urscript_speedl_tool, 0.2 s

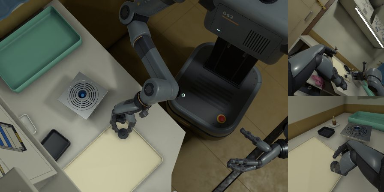R -81 1306 271, -8 77 -63, -92 19 35, 11, tips 17 27 123, 25 65 124, 6 44 74, -13 41 66. L 306 1219 194, -91 7 41, 41 16 90, 96, tips 17 13 122, 29 -106 124, 6 -107 125, -18 -107 121. Camera 1362, 0 96 29, 100 0 0

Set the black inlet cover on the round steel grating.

speedl(in_tool([-0.028, -0.001, 0.041, 0.00, 0.00, 0.00]), a=5) # right
rq_move(215) # right
set_thumb([0.000, 0.000, 0.000]) # right
set_index([0.000, 0.000, 0.000]) # right
set_middle([0.000, 0.000, 0.000]) # right
set_ring([0.000, 0.000, 0.000]) # right
speedl(in_tool([0.000, 0.000, 0.000, 0.00, 0.00, 0.00]), a=5) # left
rq_move(0) # left
set_thumb([0.000, 0.000, 0.000]) # left
set_index([0.000, 0.000, 0.000]) # left
set_middle([0.000, 0.000, 0.000]) # left
set_ring([0.000, 0.000, 0.000]) # left
